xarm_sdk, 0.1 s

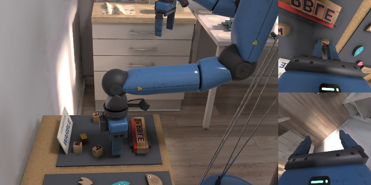R 514 -143 201, 0 0 -100, 0 100 0, 94. L 370 419 25, 0 0 -100, -72 70 0, 23. Base. Camera -35 998 651, 43 -74 -52, -85 -52 4
right.set_servo_cartesian([514.5, -143.2, 200.5, -180.0, 0.0, 180.0])
right.set_gripper_position(850)
left.set_servo_cartesian([369.9, 419.0, 25.3, -179.8, 0.0, -134.3])
left.set_gripper_position(208)
base.move(0.0, 0.0, 0.0)

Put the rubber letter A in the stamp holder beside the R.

right.set_servo_cartesian([514.5, -143.1, 200.5, -180.0, 0.0, 180.0])
left.set_servo_cartesian([369.1, 419.2, 34.4, -179.8, 0.0, -134.3])
left.set_gripper_position(0)
base.move(0.1, -0.1, 0.0)
